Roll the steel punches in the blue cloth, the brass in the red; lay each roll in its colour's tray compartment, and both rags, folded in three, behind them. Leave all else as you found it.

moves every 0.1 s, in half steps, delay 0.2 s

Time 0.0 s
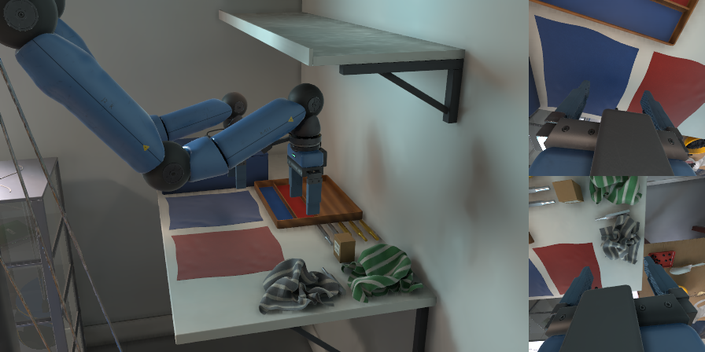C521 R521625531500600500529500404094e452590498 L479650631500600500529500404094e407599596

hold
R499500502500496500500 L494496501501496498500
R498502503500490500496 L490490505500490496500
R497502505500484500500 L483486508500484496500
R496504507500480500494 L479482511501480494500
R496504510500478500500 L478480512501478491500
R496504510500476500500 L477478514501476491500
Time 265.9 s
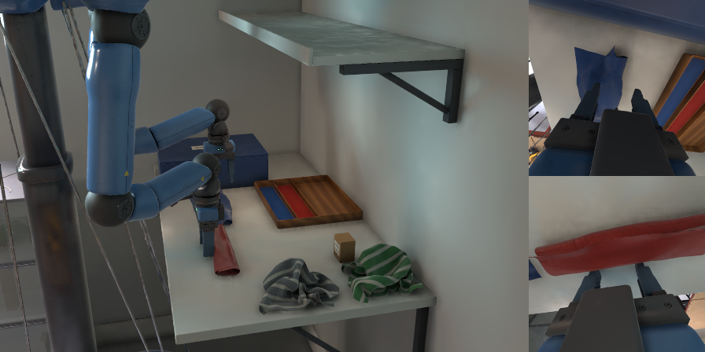C521 R462679580498600499521500402063e418616514 L465662663500600500598500522058e393618631

R515500502502500497500
R511500502 L500500500500500500504
R503498502
R499494502
R498486499499496497500
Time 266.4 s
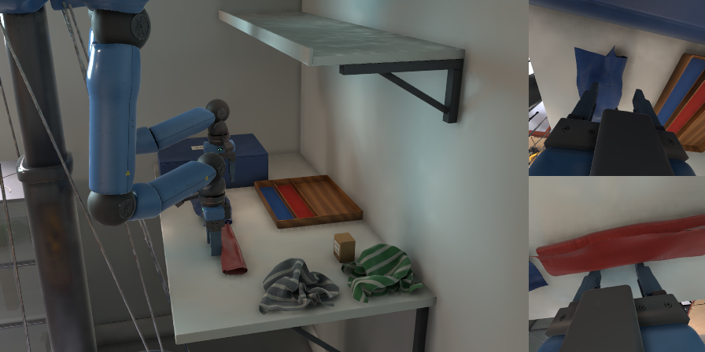C521 R465678580500600500521500402063e419616515 L465662663500600500598500522063e393618631

R498480496498492499503
R499472494500486500500 L500500500500500500503
R504464493500480500500
R504464490500476500500
R504470490500472500500
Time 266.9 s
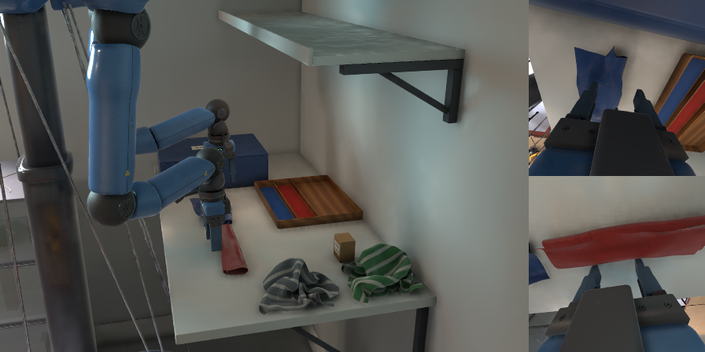C521 R465673580501600500529500404064e418616515 L465663663500600500598500522066e393618631

R506482490500470500500 L499500497
R507492488500472500500 L500500493
R508498486499470502500 L502500482500500500503
R511500483500468500503 L503500473
R512500481500466500500 L503502464
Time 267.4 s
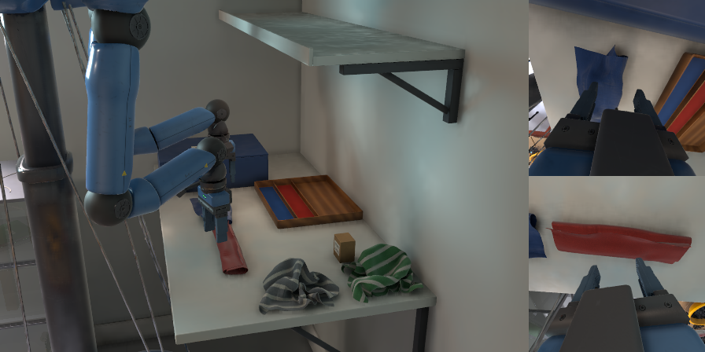C521 R467667576500600500556500417066e417616514 L465663661500600500598500522066e392618631

R513500480498464499500 L504504455
R514500481498464499500 L506504449
R516500479500464500504 L506504445
R514500478500464500500 L507504440500500500500
R514500478500464500500 L508504439
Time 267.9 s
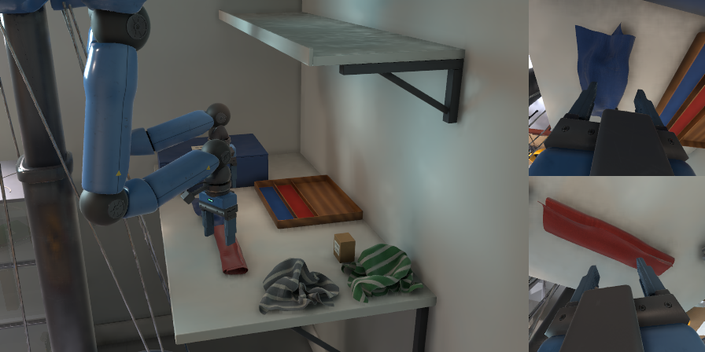C521 R471668571500600500578500438070e414616515 L466663651500600500598500522069e389618631

R517500477500462500500 L507506436500500500503
R517500477498462499500 L506506433
R515500476498464499500 L507504432
R515500476500464500503 L509504430498500499504
R517500477500464500500 L510506428
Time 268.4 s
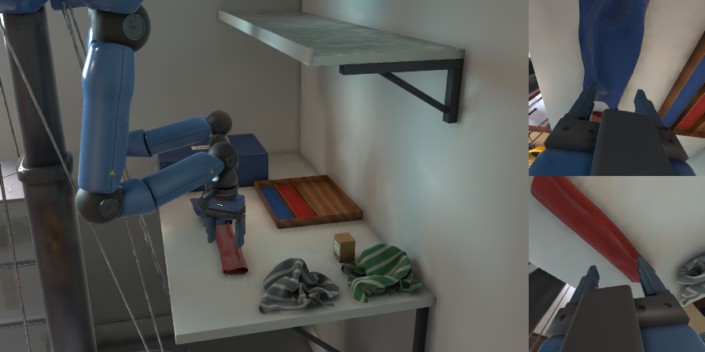C521 R475668565500600500596500472070e412615516 L468665631500600501598500522070e389618633

R517502477500464500504 L509506430
R517502477500466500500 L506506433
R516500479499468497500 L507504436
R513498482499472497500 L507504443
R511500486500476500500 L505504451499500502503
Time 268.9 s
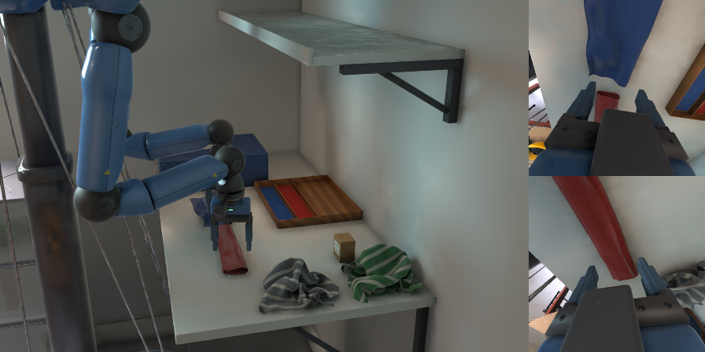C521 R480668558500600500600500505074e410615519 L471667612500600501598499522073e394618634

R510500488500480500500 L504502460
R506500490500484500503 L504502472
L502500485
R501500498
hold
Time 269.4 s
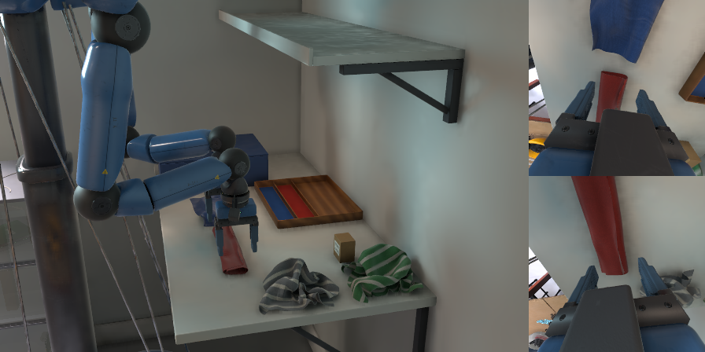C521 R482668555500600501598500521074e410616521 L472668603500600500598500522076e399618633

R500498500500500500503
hold
R500500500
hold
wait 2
R497506501 L498506499
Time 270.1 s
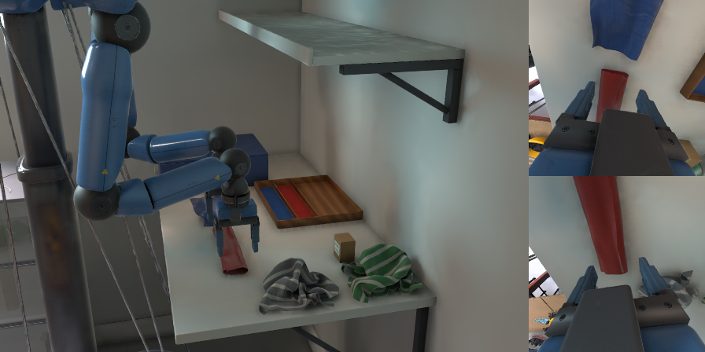C521 R482668555500600501598500521077e410616521 L472667602500600500598500522076e398618633

R496514502 L498514496
R496520502 L496520495
R494522501500500500497 L497524493
R494524501 L497526493
R494524501 L499526494
R494524501 L496524495
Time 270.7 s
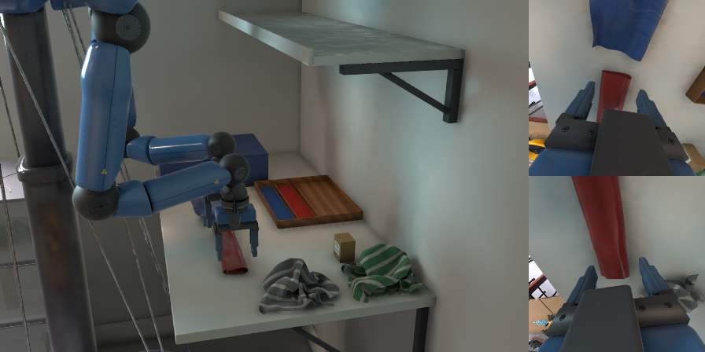C521 R481674556500600501598500521074e409615520 L471673601500600500598500522076e398618633

R494522501 L496522495
R497518501 L498518496
R499512502 L499514497
R499506502
hold
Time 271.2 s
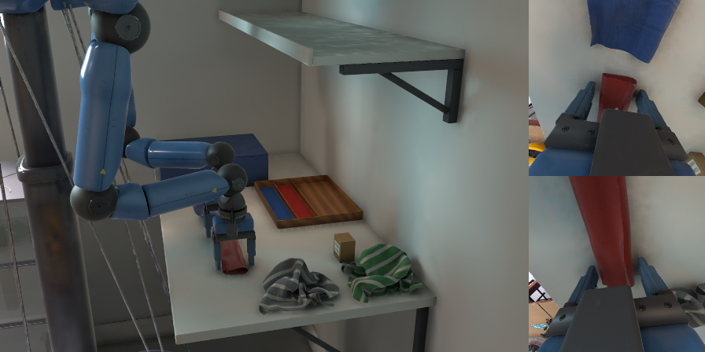C521 R480679556500600501598500521074e409615519 L470679600500600500598500522076e398618633

hold
R500500500500500500492 L500500500500500500490
hold
hold
hold
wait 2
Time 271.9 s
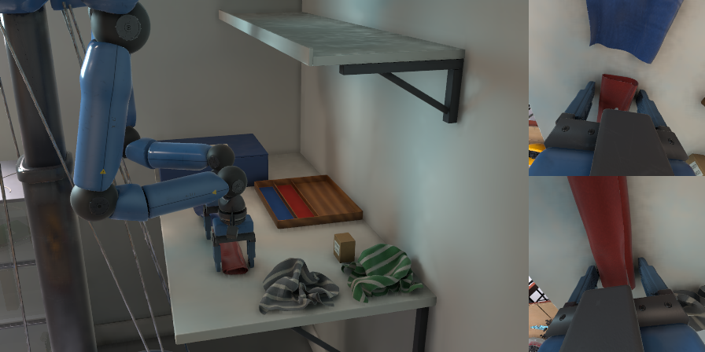C521 R480679556500600501598500521066e409615519 L470679600500600500598500522066e398618633

R500498500500500500490 L500500500500500500490
hold
hold
R500500500500500500490 L500498500500500500490
hold
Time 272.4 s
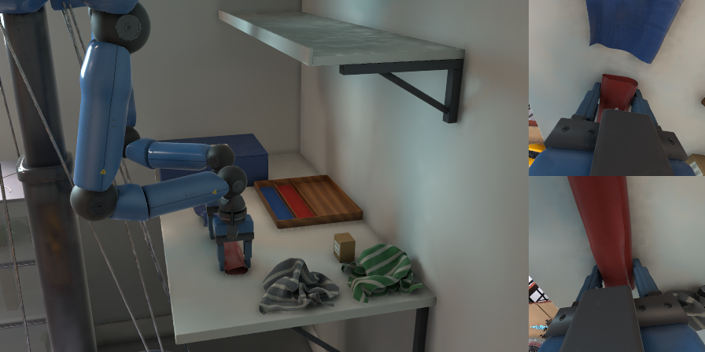C521 R480679556500600501598500521056e409615519 L470679600500600500598500522056e398618633

hold
hold
R500500500500500500490 L500500500500500500490
L500500500500500500490
hold
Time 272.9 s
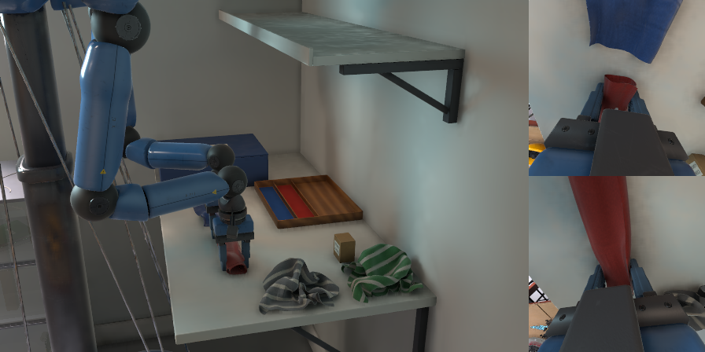C521 R480679556500600501598500521036e409615519 L470679600500600500598500522036e398618633

hold
R500500500500500500490 L500500500500500500490
R500500500500500500490 L500500500500500500490
hold
hold
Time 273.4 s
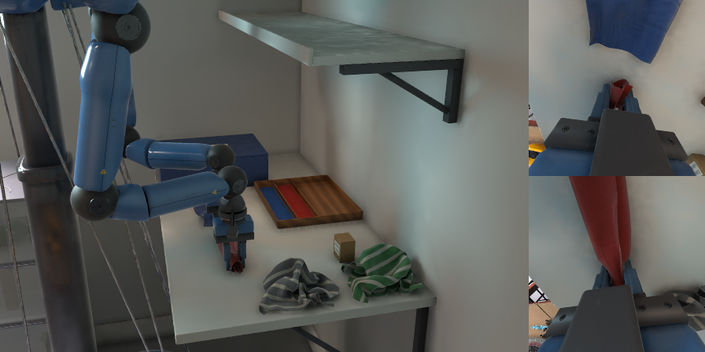C521 R480679556500600501598500521026e409615519 L470679600500600500598500522026e398618633

R500498500498500499490 L498500499500500500490
R500498500498500499490 L498500499500500500490
R498500499500500500500 L499500502
hold
R500500500500500500491 L499500502500500500491
hold
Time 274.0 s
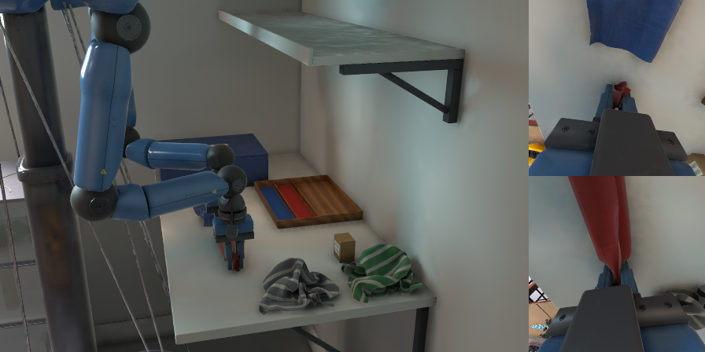C521 R480679556500600500598499521017e409615519 L470679600500600500598500522017e398618633

hold
hold
R499500497500500500495 L499500502500500500494
L499500502500500500494
R500500496497500501495
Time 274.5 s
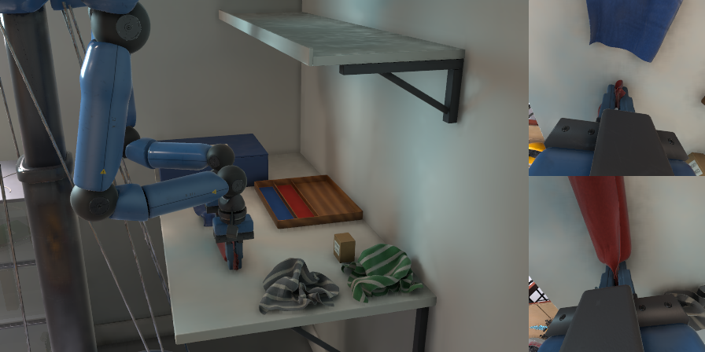C521 R480679556500600501598499521009e409615519 L470679599500600499598500521008e398618633

R502500497497500501495
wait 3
R499500497
hold
hold
R502494497 L500496504503500499500
R502486497 L500488507
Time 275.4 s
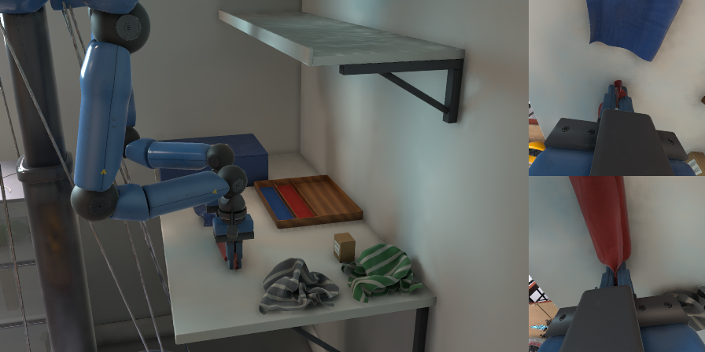C521 R480679557500600501598500521008e409615519 L470679599500600499598500521009e398618633

R503480499499500497500 L502480508
R504476500 L503476507
R503472502 L503472502501500498500
R505470503 L505470503
R505470503501500498500 L504470505501500498500
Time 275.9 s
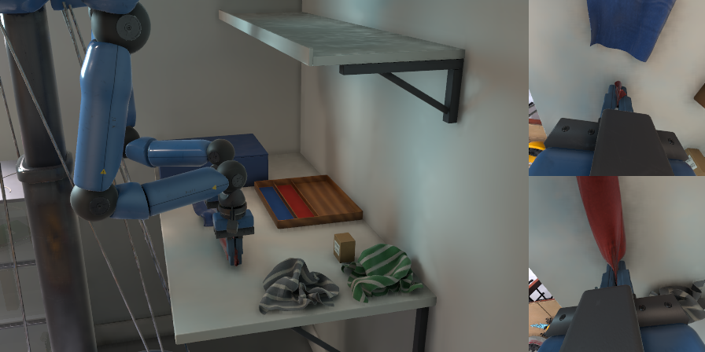C521 R481674557501600500598499521007e409615519 L471674601501600500598499522007e398618633

R505470503 L505468503
R503470502499500497500 L504470505501500498500
R503472502 L504472505
R502474501 L502474504501500498500
R504476500501500498500 L503476502
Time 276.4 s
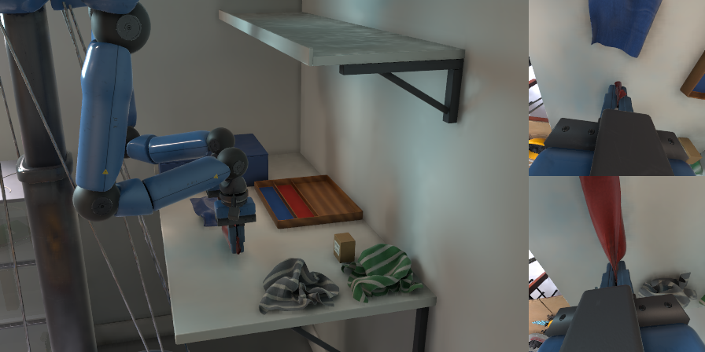C521 R482666557503600500598497522007e410616520 L472666602502600501598498521007e398618633

R504480500 L503480502
R502486501 L502484501
R500492500
L499498502
hold
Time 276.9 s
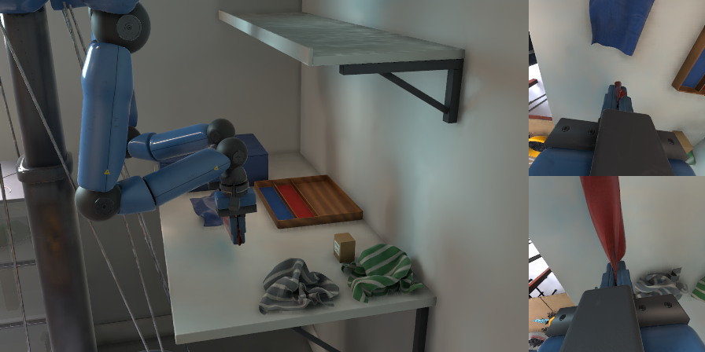C521 R483662558504600501598496522007e411616520 L473661602503600501598497521007e399618633

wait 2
L500498500
hold
R500498500
R505496508 L503496507
R509494515 L508494517499500497500
R514490523501500498500 L513490525
R517490529 L517490529501500498500
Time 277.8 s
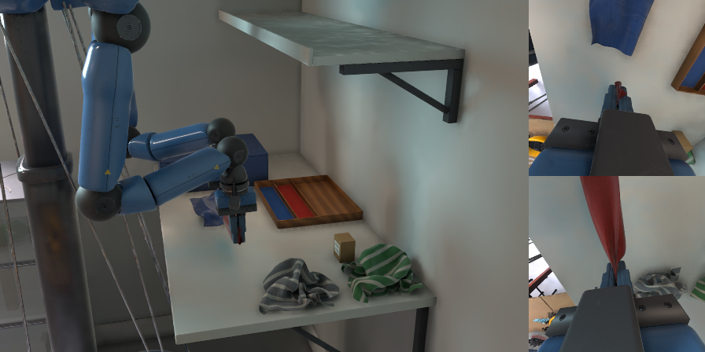C521 R483661559504600501598496521007e413616521 L474661603503600501598497521007e399618633

R521490534499500497500 L521490534501500498500
R522492537 L522492537
R526494542 L524494541
R529496549 L529496549501500498500
R533498556 L534498559
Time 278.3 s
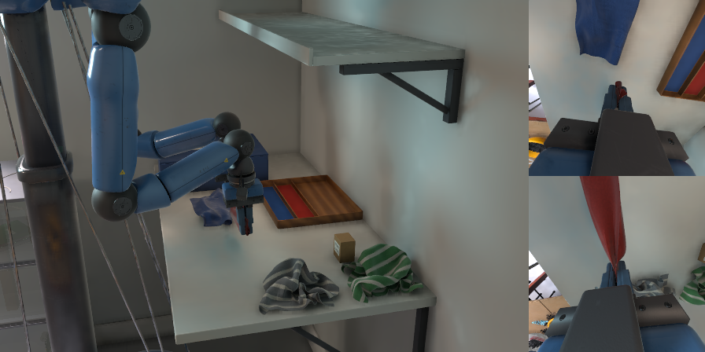C521 R489659569505600501598495522007e422618525 L480659613505600501598495521007e401618632

R539498567 L537498568
R542498576 L542498576
R546498581 L546498581
R550498583 L548498585
R550496586 L548498585
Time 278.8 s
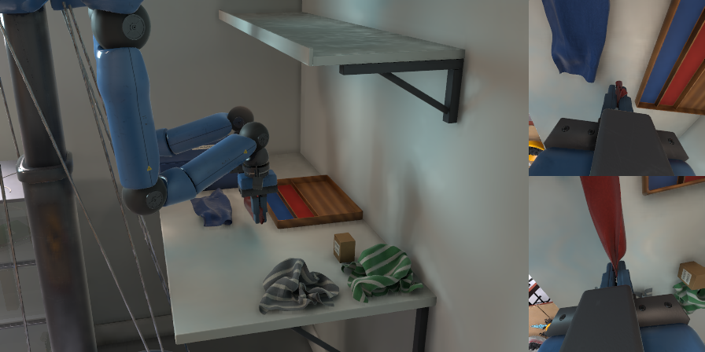C521 R500659588505600500598495521007e438618537 L490659632505600501598495521007e409618633

R548496582 L546498581
R545498575 L542496576
R542498569 L540496568
R537498561 L537498561
R536500556 L534500555500500500500
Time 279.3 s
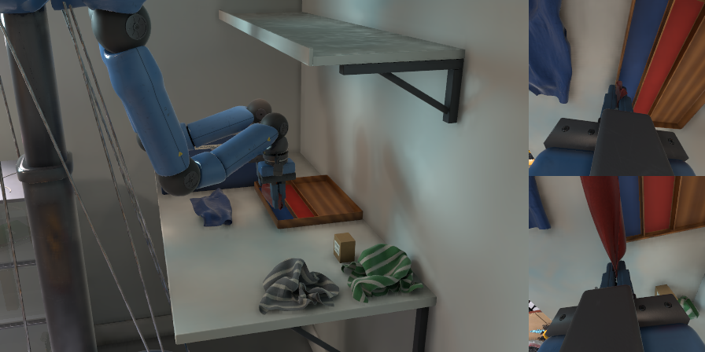C521 R512659608505600500598495522007e454612554 L502659652505600501598495521007e423615638

R535502550502500501500 L534500552501500503500
R533502549501500503500 L533502549501500503500
R534504547501500503500 L532504546501500503500
R530506542501500503500 L528506541500500504500
R526508538501500503500 L525506539
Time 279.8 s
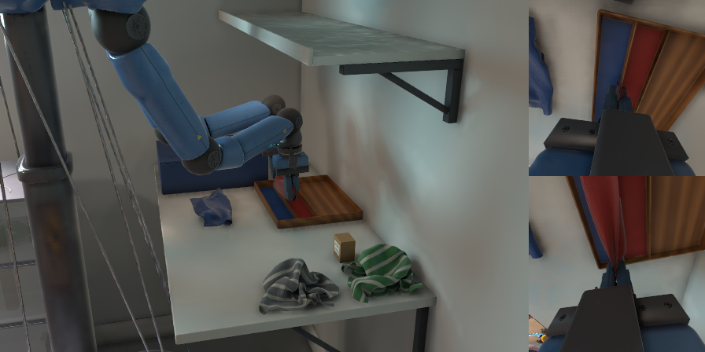C521 R521660623503600500598497522007e465603566 L512660667503600501598497521007e435610644

R521508530501500503500 L519506531499500502500
R515508521501500503500 L512508522499500502500
R509512513 L510510514
R505514508 L506514509
R504516505 L503514507
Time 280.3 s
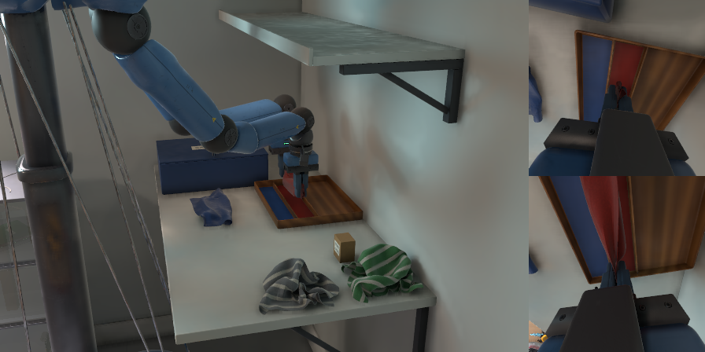C521 R527662632500600500598500522007e472594574 L517663676500600500598500521007e442605649

R502514504 L500514504
R502508501 L501508503
R500502500
hold
hold
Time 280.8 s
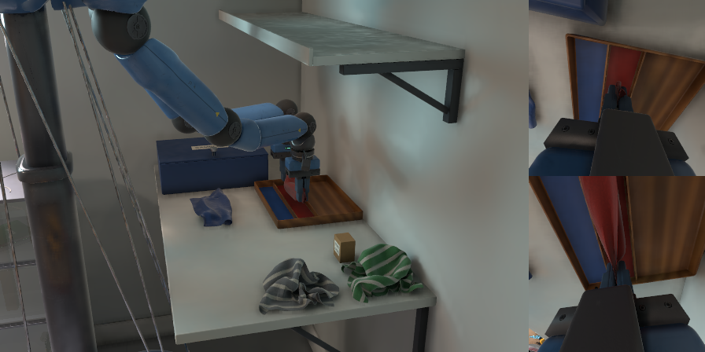C521 R528666633500600500598500522007e474592576 L518667677500600500598500521007e443605650

hold
hold
R502504501 L502504501
R504510500 L504510500
R504514500 L504514500
R504514500 L504514500
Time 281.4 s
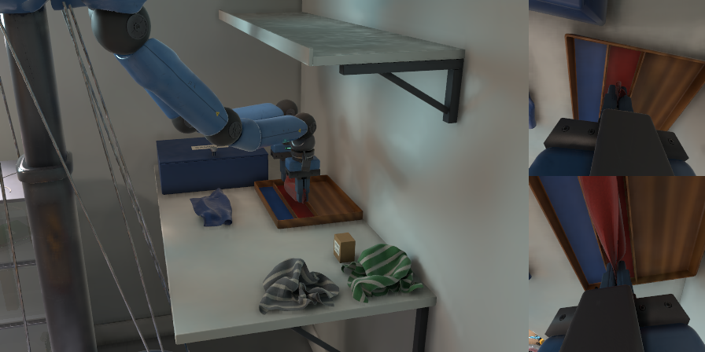C521 R529668633500600500598500522007e474591577 L519668677500600500598500521007e443604650

R502514501 L503514499
R500514500 L500514500
R498514499 L498514499
R498514499 L500514500
R500514500 L498514499
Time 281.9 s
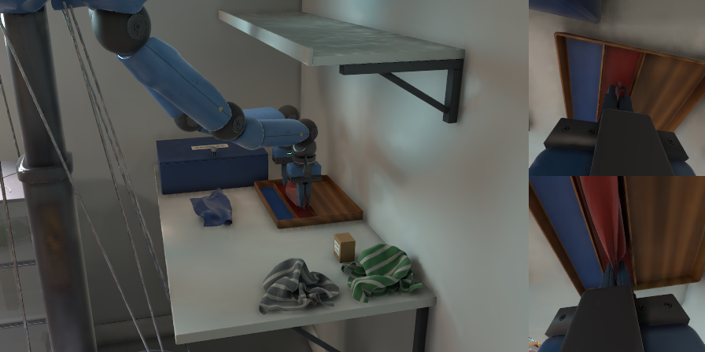C521 R529672633500600500598500522007e476589578 L520672677500600500598500521007e445604650

R499514502 L498514499
R499512502 L498514499
R498512499 L498512499
R500508500 L498510499
R500506500
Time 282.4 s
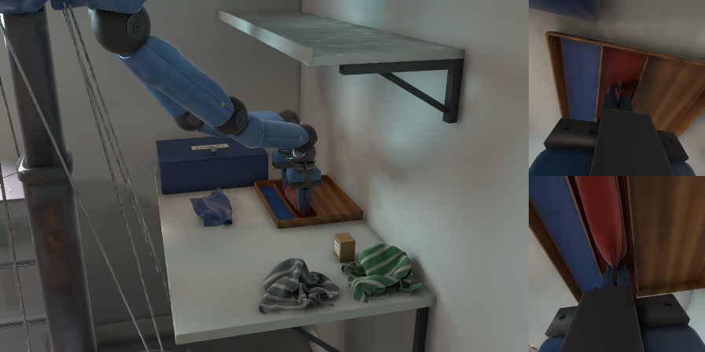C521 R529676633500600501598500522007e478585580 L520676677500600500598500521007e445603650

hold
R500504500500500500510 L500506500499500502505
hold
R498502499 L498504499500500500511
hold
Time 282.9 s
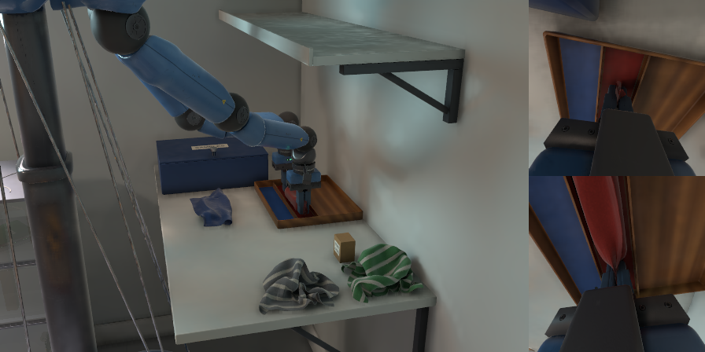C521 R529677633501600501598499522007e479584581 L520676677500600500598500521008e446603651

hold
hold
hold
hold
hold
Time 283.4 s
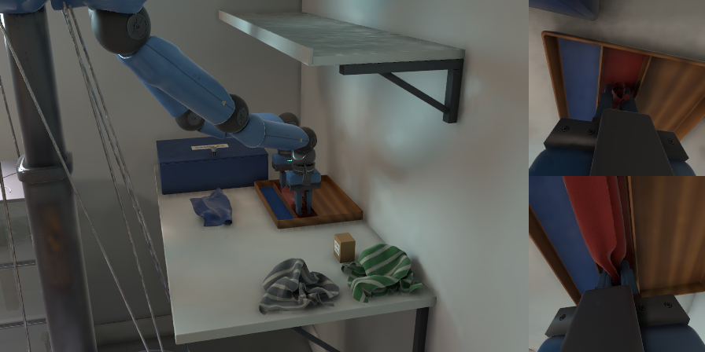C521 R529677633500600501598500522018e478585580 L519677677500600500598500521018e445603650

hold
hold
hold
hold
hold
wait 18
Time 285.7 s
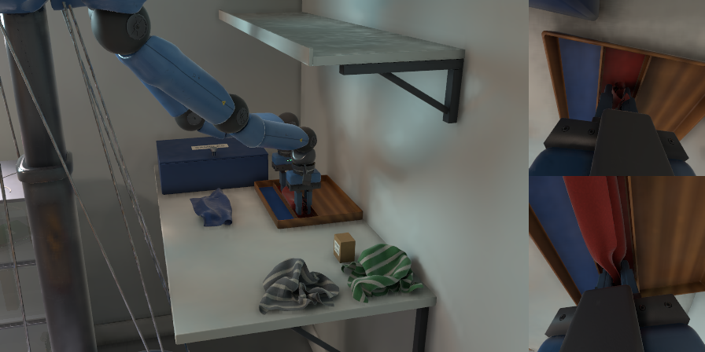C521 R529677633500600501598500522018e478585580 L519677677500600500598500521018e445603650

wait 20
R500500500500500500509 L500500500500500500509
hold
R498498499
L498498499
hold
hold
hold
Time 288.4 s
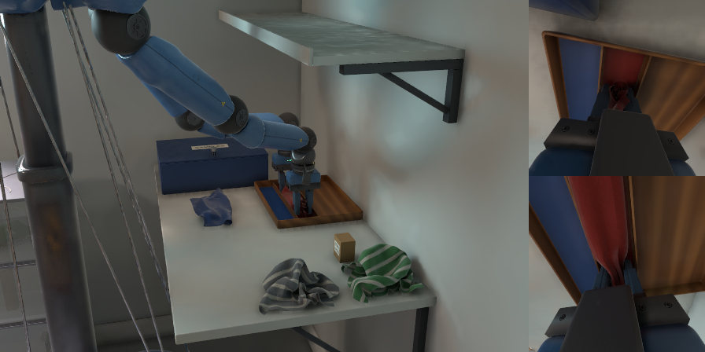C521 R529677633500600501598500522027e478586580 L519677677500600500598500521027e445603650

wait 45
R499498502
R497492501 L498492499
R498486499 L497486501
R498478499 L497478501
R498470499 L498470499
R498464499 L498464499
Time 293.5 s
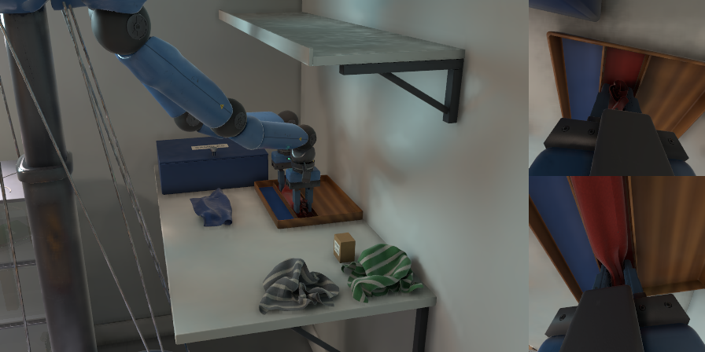C521 R529674633500600501598500522027e476588578 L519674677500600500598500521027e444604650

R497462498499500502503 L498462499502500501503
R498462499 L500462500
R500466500 L500464500
R500472500 L500470500
R500478500 L500478500
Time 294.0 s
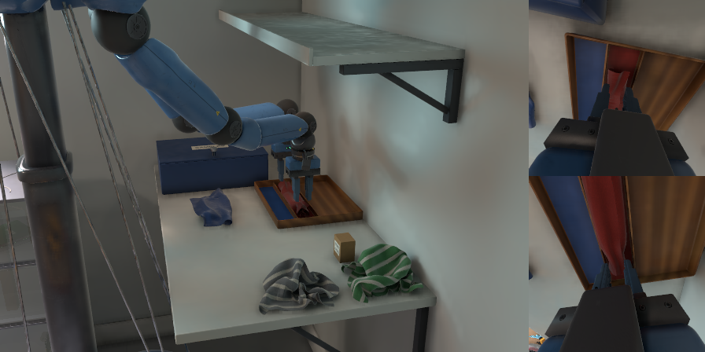C521 R528664633500600500598500522030e474592576 L519664677500600501598500521028e443604649

R498488499
hold
L498500499
hold
hold
hold
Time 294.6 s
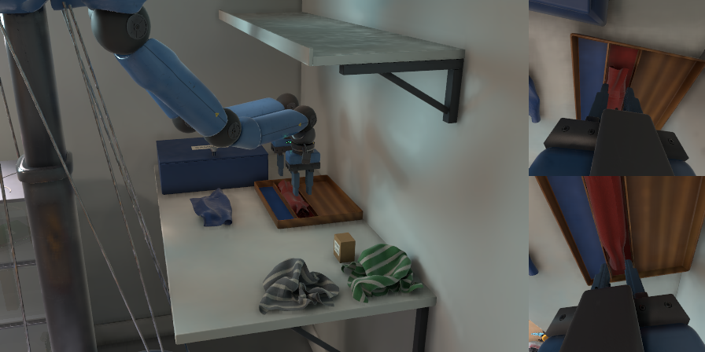C521 R528661633500600500598500522030e473593576 L519662677500600500598500521030e443605649

R489496498501500498505 L488496500500500500505
R476494497501500498510 L475494498500500500510
R464494494 L463492496
R459492493500500500508 L458490495498500499515
R456492491 L455492493
R453494492499500502504 L452496494500500500504
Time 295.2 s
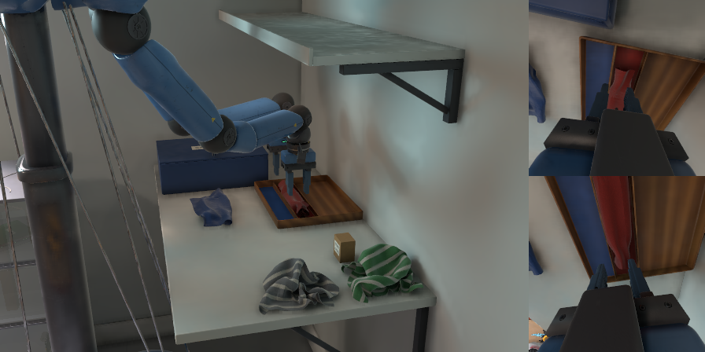C521 R522660632501600501598499522044e467598572 L512660676500600500598500521045e437608648

R447500490 L448500493
R440504491500500500505 L440504493499500502505
R432508488 L430508491
R423510487500500500504 L422510489500500500505
R417514486 L416512487
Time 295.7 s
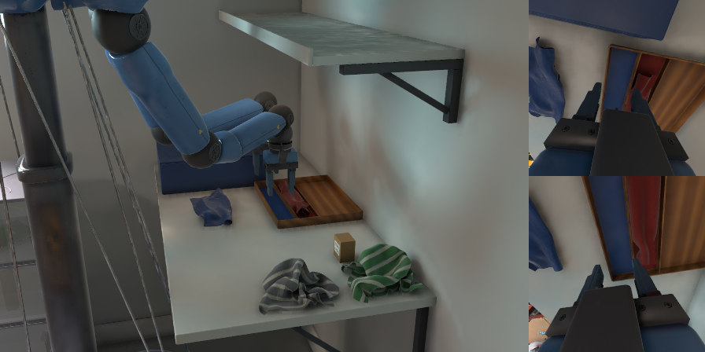C521 R506660629500600501598499521053e457606566 L496660674500600500598500521054e423614644

R412516485499500502504 L415514489502500501505
R414516486 L416516490
R419516487500500500504 L419516490499500502505
R425516488 L425516491
R434512489500500500504 L434514492500500500505
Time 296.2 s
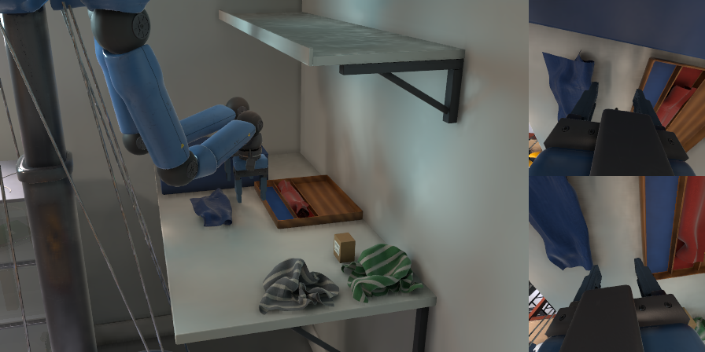C521 R483664625501600500598499521065e444613556 L473664671500600500598500521069e403618635

R446510492 L446510492
R459508493 L459508493
R479506496 L478504498
R494502499
hold
